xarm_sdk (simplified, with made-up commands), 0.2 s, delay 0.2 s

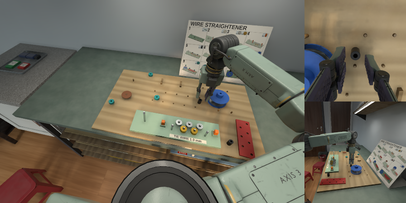R 705 -128 832, -1 0 -100, 1 100 0, 30. Base. Camera 231 16 1316, 62 13 -77, 21 -98 0
arm.set_servo_cartesian([704.9, -128.0, 832.3, 180.0, -0.4, 179.5])
arm.set_gripper_position(212)
base.move(0.0, 0.0, 0.0)

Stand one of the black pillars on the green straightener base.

arm.set_servo_cartesian([706.2, -128.5, 826.6, 180.2, 0.0, 179.5])
base.move(-0.1, -0.3, 0.0)
